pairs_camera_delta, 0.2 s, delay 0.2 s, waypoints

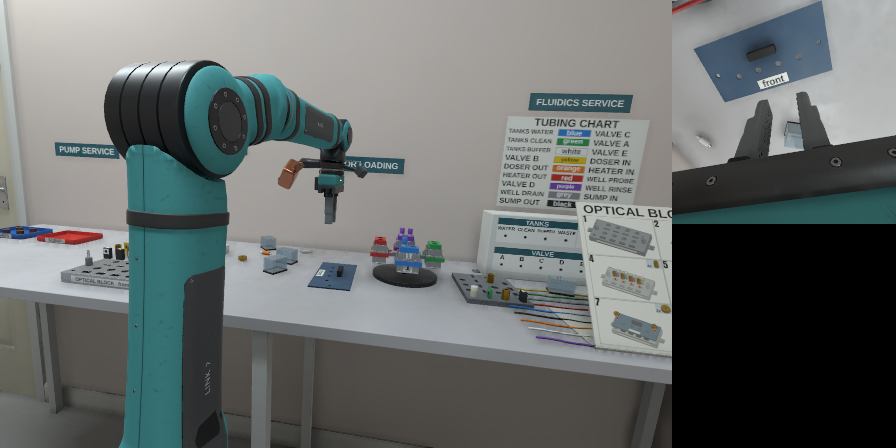R -16 -14 918, -5 99 17, -22 15 -96, 26. Base. Camera 312, 5 -98 -17

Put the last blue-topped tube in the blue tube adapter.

position x=-140 y=-1 z=+16 rotation rx=+0.1 ry=+0.5 rz=+0.5 | base forward=+0 left=+0 turn_left=+0.0
